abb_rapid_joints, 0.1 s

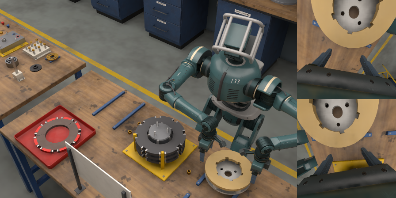R joints 90 -3 -90 80 -90 90 165, 411 105 124, 0 0 -100, 99 15 0, 89. L joints 96 80 -97 120 -90 89 139, 365 358 123, -1 1 -100, -99 -16 0, 89. Torso joints 357. Base. Camera 1388 624 1490, -54 -50 -68, -66 75 -3
T_ROB_R: MoveAbsJ [90.0,-3.3,-90.1,80.3,-90.0,89.7,164.7], vmax, fine, tool0;
T_ROB_R: g_MoveTo 89.0;
T_ROB_L: MoveAbsJ [95.9,80.2,-96.8,119.7,-89.8,89.2,138.7], vmax, fine, tool0;
T_ROB_L: g_MoveTo 89.0;
Set_torso [357.2];
Set_base [0.0,0.0,0.0];

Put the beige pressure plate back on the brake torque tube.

T_ROB_R: MoveAbsJ [87.1,-3.2,-92.6,80.4,-92.4,87.0,164.3], vmax, fine, tool0;
T_ROB_L: MoveAbsJ [92.1,79.7,-98.5,119.1,-92.9,84.8,139.3], vmax, fine, tool0;
